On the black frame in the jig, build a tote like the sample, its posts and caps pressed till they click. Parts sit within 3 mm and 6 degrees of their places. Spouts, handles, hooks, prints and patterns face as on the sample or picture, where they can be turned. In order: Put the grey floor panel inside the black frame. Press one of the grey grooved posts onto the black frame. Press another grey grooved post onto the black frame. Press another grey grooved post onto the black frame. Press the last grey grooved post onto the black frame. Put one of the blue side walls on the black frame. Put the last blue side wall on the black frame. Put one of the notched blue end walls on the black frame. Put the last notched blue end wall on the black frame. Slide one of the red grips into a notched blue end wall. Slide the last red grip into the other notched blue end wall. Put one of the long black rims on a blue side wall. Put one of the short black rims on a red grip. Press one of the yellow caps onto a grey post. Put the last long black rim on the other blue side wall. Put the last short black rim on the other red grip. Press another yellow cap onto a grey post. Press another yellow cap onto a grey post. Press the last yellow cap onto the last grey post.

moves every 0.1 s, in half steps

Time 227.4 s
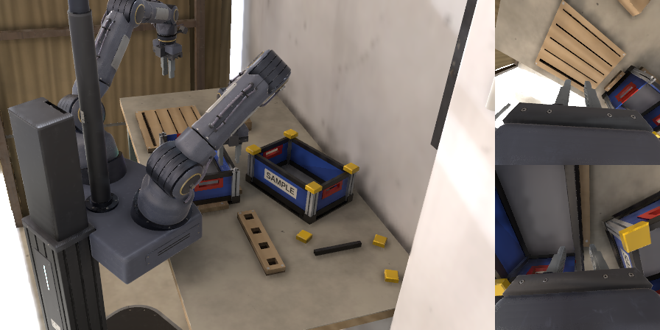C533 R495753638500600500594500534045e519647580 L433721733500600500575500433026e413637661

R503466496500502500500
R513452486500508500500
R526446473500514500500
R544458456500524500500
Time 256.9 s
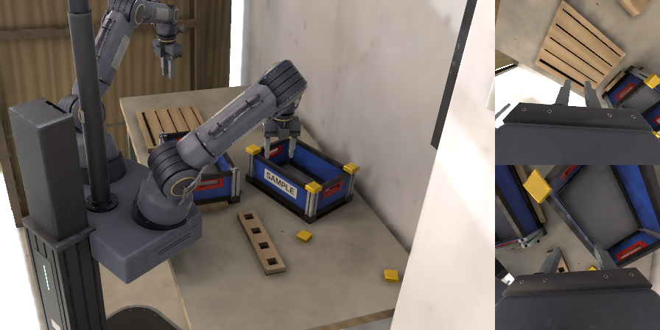C533 R536737624500600501599500514065e527643556 L433721733500600500575500433026e413637661

R573504419500508500500
R574504417500508500500
R573502419500508500500e507504446
R573502421498508500500e508506451
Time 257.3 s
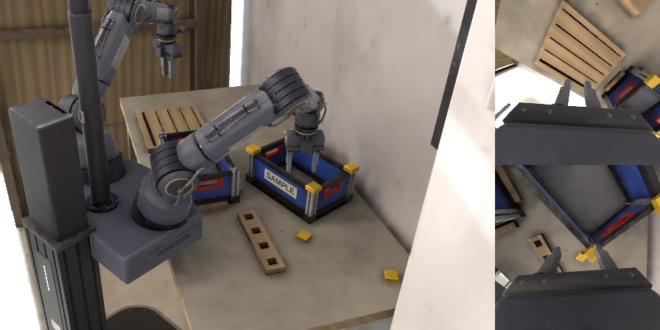C533 R550738608500600501600500509065e528642543 L433721733500600500575500433026e413637661

R574504417498508500500e505506454
R571504418500506500500
R574506417500506500500
R576506417500508498500
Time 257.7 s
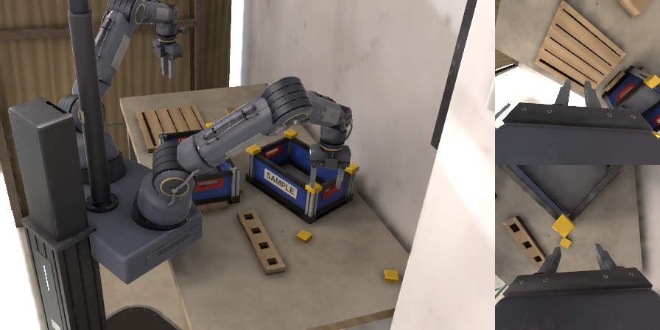C533 R569739588499600500600501503065e528643533 L433721733500600500575500433026e413637661

R573508419500508498500
R573512419500508500500
R571516420498508500500
R571518418498508500500e520536473
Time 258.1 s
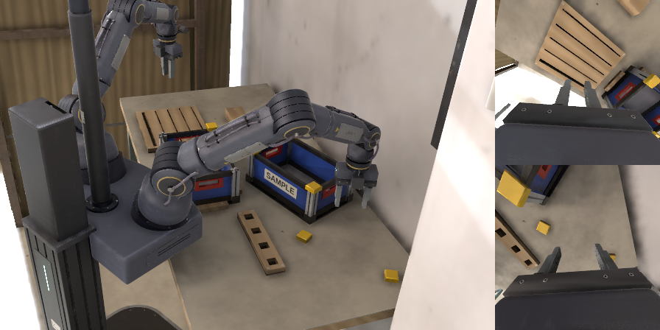C533 R586743570500600500600500496065e531647527 L433721733500600500575500433026e413637661

R571522420500506498500
R571528420500506498500
R566536423500508500500
R564544427500508500500
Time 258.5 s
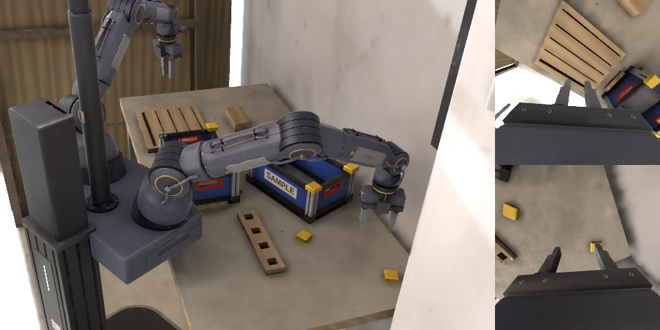C533 R600749555499600500600501492065e536658522 L433721733500600500575500433026e413637661

R560554433498506498500
R555566438498506498500
R540576455
R526578471500502498500
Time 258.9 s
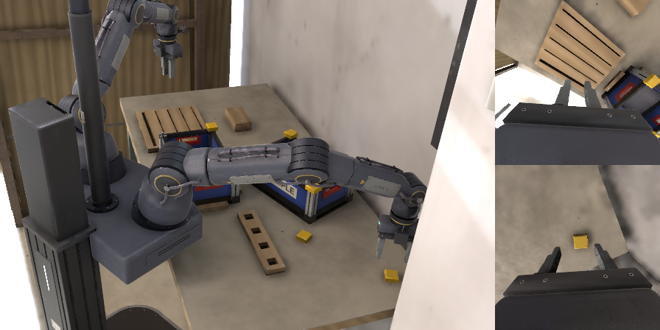C533 R612763542499600500599501488065e543674521 L433721733500600500575500433026e413637661

R513558486500502498500
R503536495
R498516500
hold
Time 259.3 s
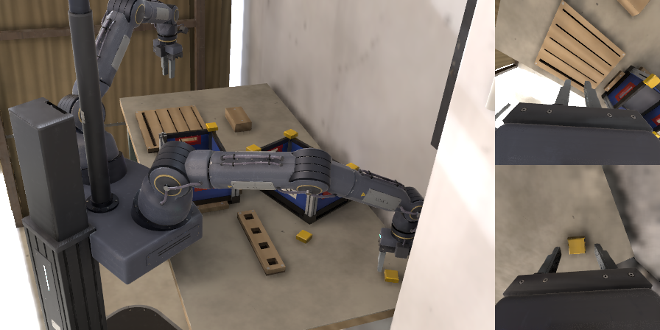C533 R614773540500600500599500487065e545681522 L433721733500600500575500433026e413637661

hold
hold
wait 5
R496498501
hold
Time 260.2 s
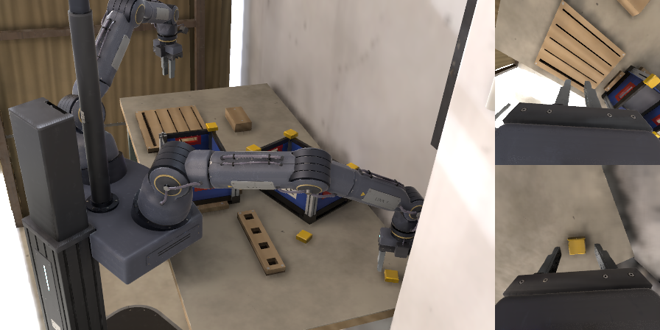C533 R614773540500600500599500487065e545681522 L433721733500600500575500433026e413637661

R498496502
hold
hold
R496510499
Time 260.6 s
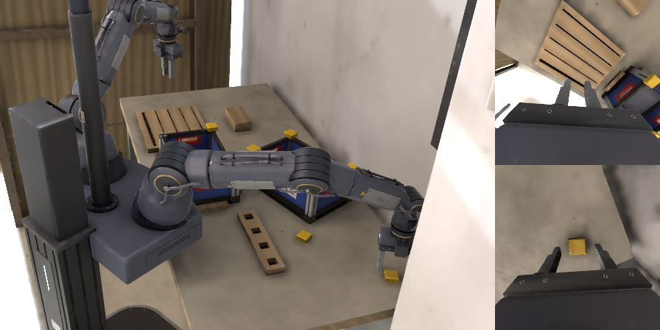C533 R614773540500600500599500487065e545681522 L433721733500600500575500433026e413637661

R496524499
R498526500
R500522500
R498512500
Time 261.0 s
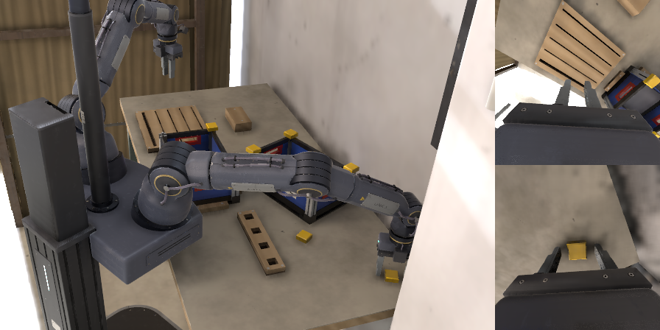C533 R614777540500600500599500487065e545684523 L433721733500600500575500433026e413637661

hold
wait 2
R498498500500500500460
R498498500500500500460
R498498500500500500460
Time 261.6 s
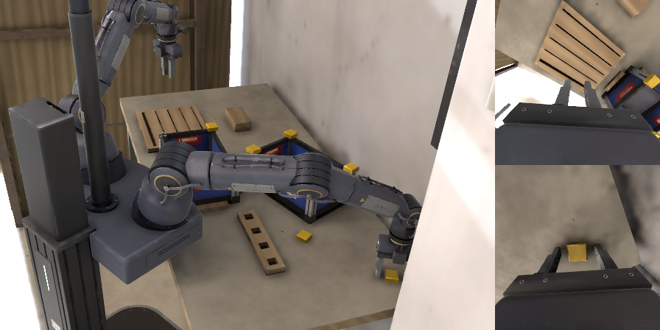C533 R614779540500600500599500487065e545685523 L433721733500600500575500433026e413637661

hold
R498496500500500500460
R496496499500500500460e499506494
R496498499500500500490e499504496
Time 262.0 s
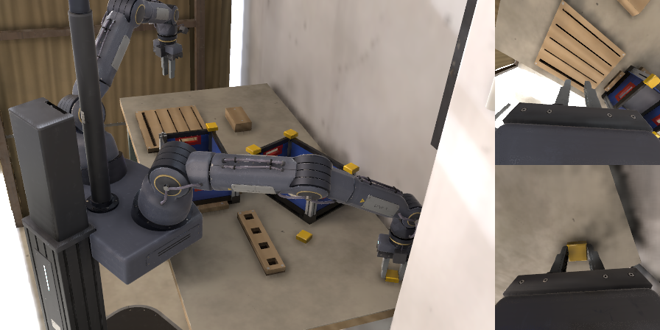C533 R613779540500600500599500487035e545685522 L433721733500600500575500433026e413637661

R498498500500500500490e500502502
R498494502500500500490
R493484503
R486470507500498500500
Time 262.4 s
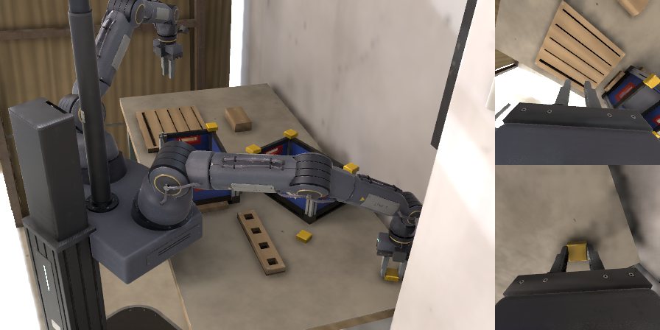C533 R613777540500600500599500487035e545684522 L433721733500600500575500433026e413637661

R462460525500496498500
R436456544500494500500
R420456555500490500500
R417462557500490500500
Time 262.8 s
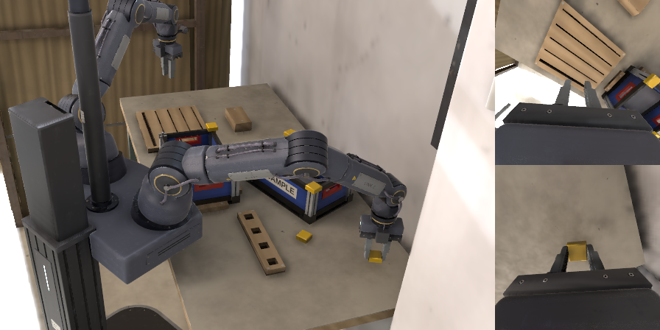C533 R599768550501600500600499493035e541669520 L433721733500600500575500433026e413637661

R415464560500490502500e475438505
R412464562500490502500
R412468562500490500500
R412470562502490500500
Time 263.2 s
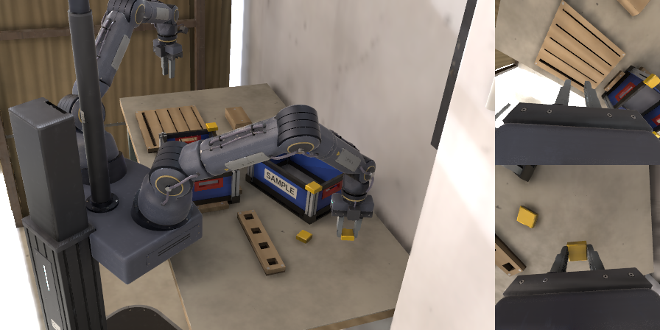C533 R583762562501600499600499500035e535655523 L433721733500600500575500433026e413637661

R415472560502490502500
R415472560500490502500
R415472560500490500500e481468523
R415472560500490500500
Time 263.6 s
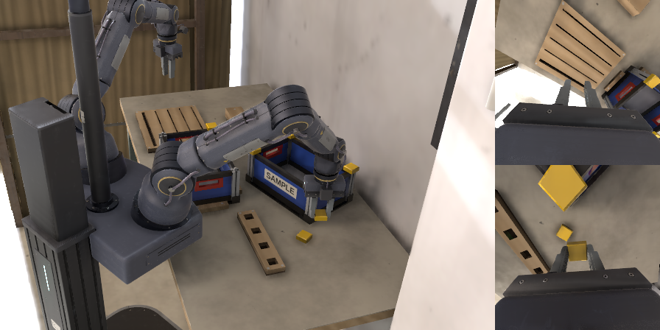C533 R562755578501600500600499508035e530645528 L433721733500600500575500433026e413637661

R415474560500490500500
R412472562500488502500
R415474560500488502500
R412474562502490500500
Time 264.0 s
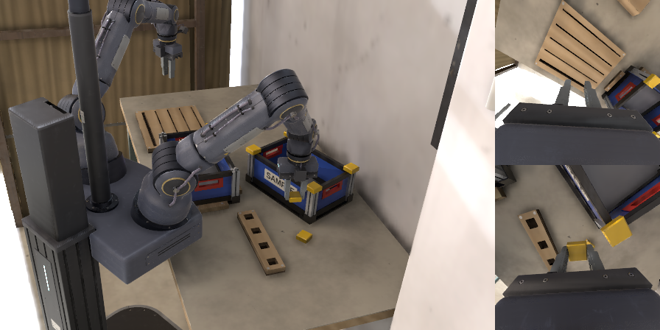C533 R543749591500600499599500517035e526639534 L433721733500600500575500433026e413637661

R412476562502490500500e491488535
R415476560500490500500e495494536
R415476560500490502500
R413478560500490502500
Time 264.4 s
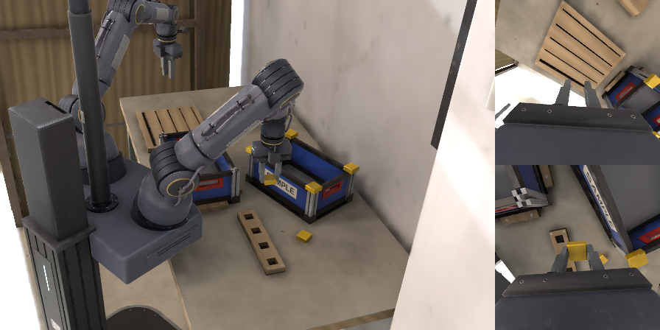C533 R524744605500600500597500524035e523637542 L433721733500600500575500433026e413637661

R410480562500490500500
R412482562500490500500
R419486557502490500500
R429494549502492500500
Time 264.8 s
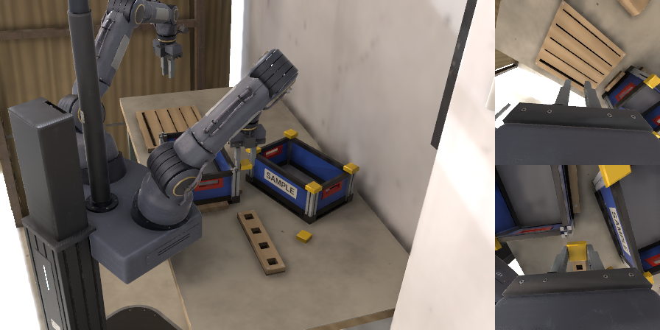C533 R506741618501600500595500531035e521636555 L433721733500600500575500433026e413637661

R450502535500494500500
R472508519500496502500
R487506505
R498500500
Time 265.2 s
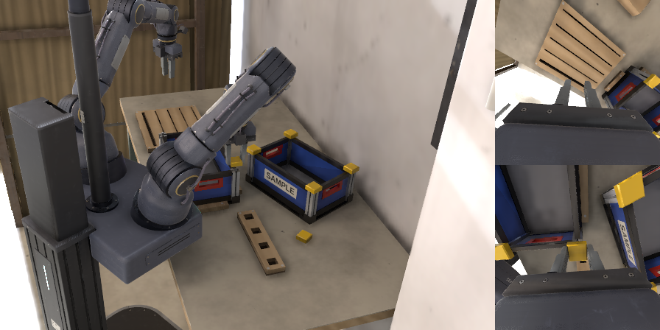C533 R500742622500600499594501533035e520638562 L433721733500600500575500433026e413637661

hold
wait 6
R501500496
Re506506499
hold
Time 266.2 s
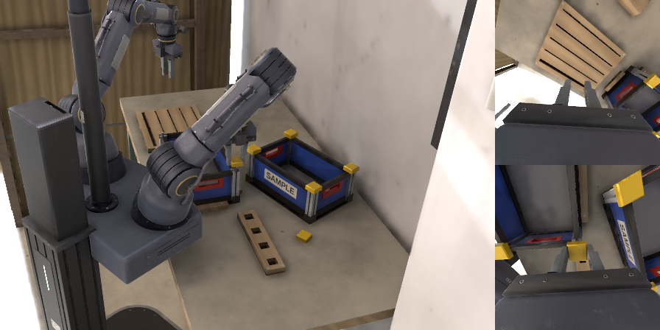C533 R500743622500600500594501533035e521638562 L433721733500600500575500433026e413637661

hold
hold
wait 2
R498512498500500498500
R498522500
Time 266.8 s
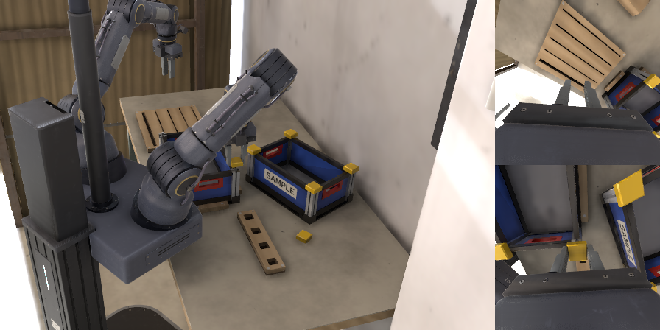C533 R500744622500600500594500533035e521639562 L433721733500600500575500433026e413637661

R498524500
R498518498
R498520498 L498498498
R498520498
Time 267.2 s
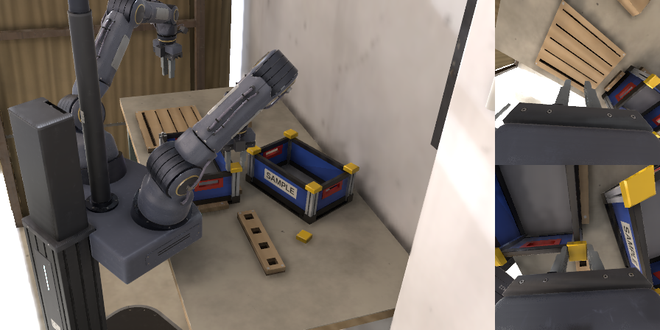C533 R500749622501600500594500533035e522641565 L433721733500600500575500433026e413637661

R498518498
R500522498
hold
hold
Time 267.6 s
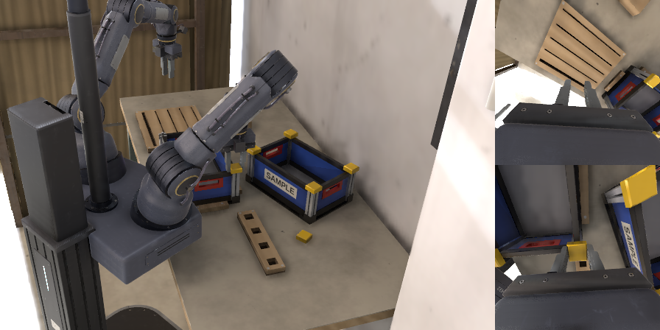C533 R500749622501600500594499533035e522641566 L433721733500600500575500433026e414637661

R498514498
R498508498
R498506498
hold
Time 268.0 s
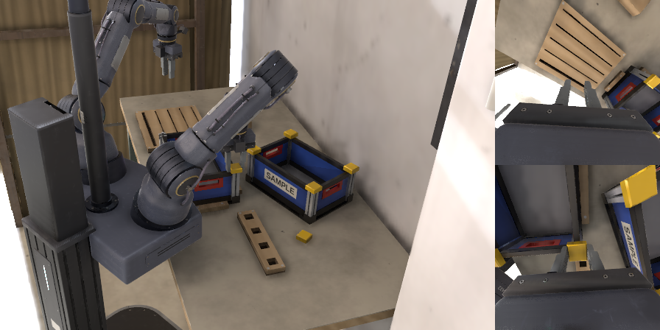C533 R500749622501600500594500533035e522641565 L433722733500600500575500433026e413638661

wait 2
R498504498500500500530
hold
R498502498
hold
R500500498
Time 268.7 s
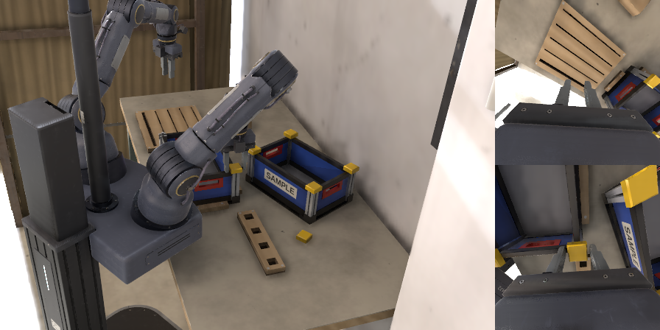C533 R500749622500600500594500533046e522641566 L433721733500600500575500433026e413637661

R500492498
R498480498
R501466496
R510454490500504500500
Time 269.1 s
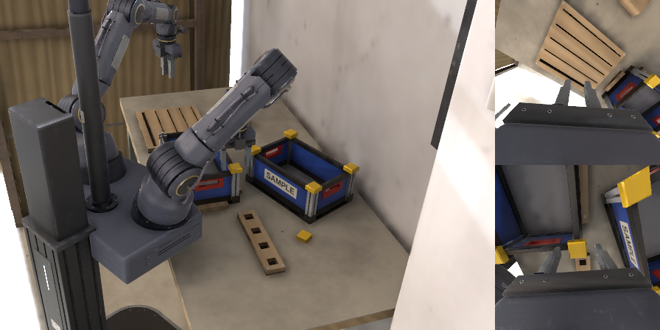C533 R500745622500600500594500533065e521639563 L433721733500600500575500433026e413637661

R522450480500512500500
R542468464500522500500e498482447
R561496449500530500500
R571516441500536500500
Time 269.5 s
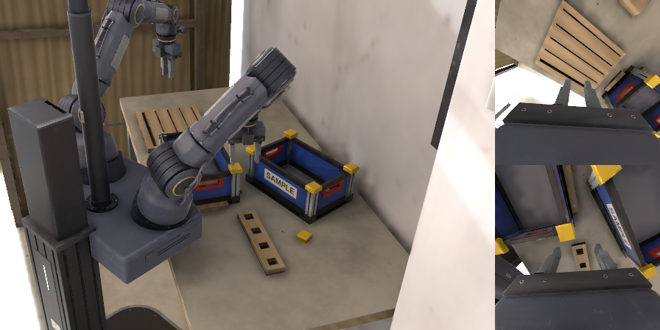C533 R509739615500600500598500518065e520635552 L433721733500600500575500433026e413637661

R569526442500536500500
R569534442500536500500
R569540442500536500500
R569542442500534500500
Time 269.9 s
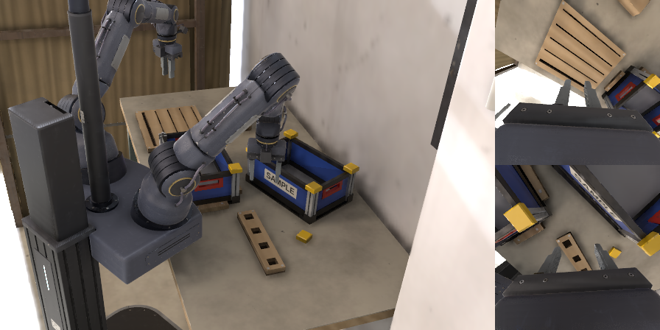C533 R523745604500600500600500494065e521635544 L433721733500600500575500433026e413637661

R569544442500534498500
R569546442500536498500e525524478
R566548444500534500500
R566552444500534500500
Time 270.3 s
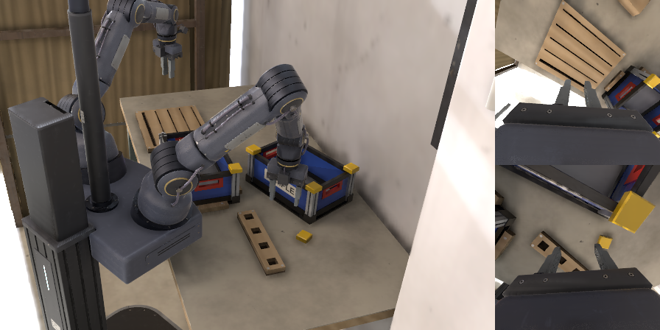C533 R538755592500600500594500467065e526640539 L433721733500600500575500433026e413637661

R564552445500534498500
R556552452500530498500
R544550462500522500500
R527542475500514500500
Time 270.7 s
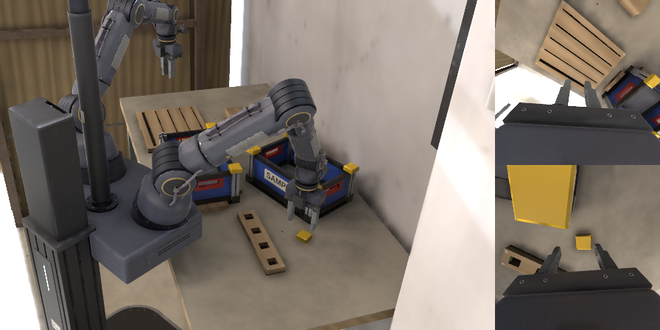C533 R553769580500600500583500444065e532647537 L433721733500600500575500433026e413637661

R513528488
R503512496500502498500
hold
hold
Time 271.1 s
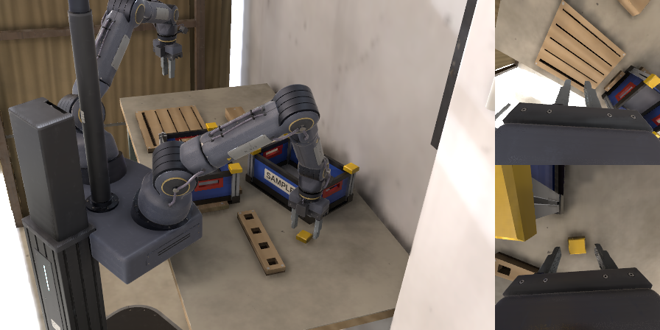C533 R555773578500600500581500442065e534650538 L433721733500600500575500433026e413637661

hold
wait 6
R498498502
hold
hold
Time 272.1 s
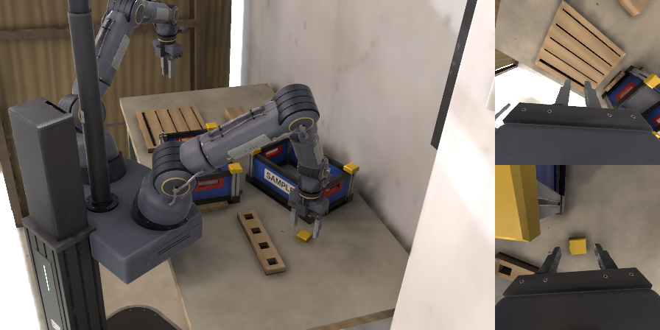C533 R555773579500600500581500442065e534650538 L433721733500600500575500433026e413637661

hold
R500512498
R500526500
R498528502
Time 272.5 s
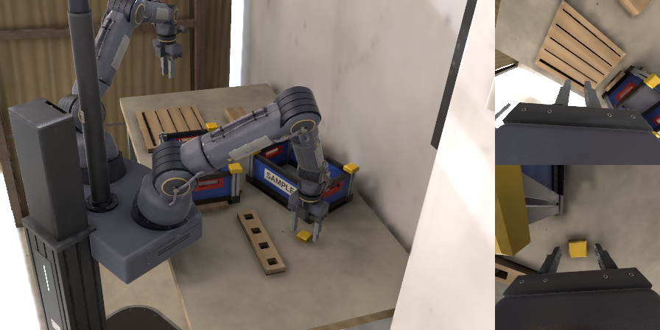C533 R555775579500600500581500442065e535652539 L433721733500600500575500433026e413637661

R498522500
R498512498
hold
hold
hold
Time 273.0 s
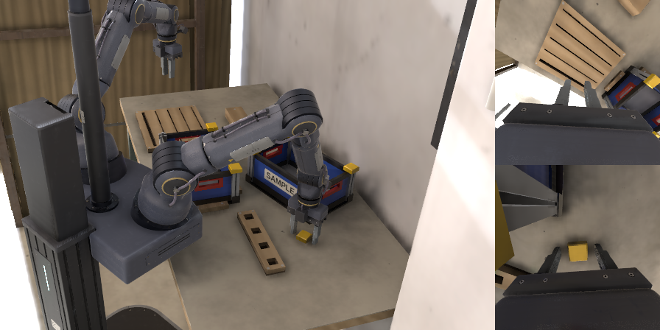C533 R555779579500600500581500442065e537654540 L433721733500600500575500433026e413637661

R498498500500500500460
R498498500500500500460
R498498500500500500460
R498498498500500500460
R498498498500500500460
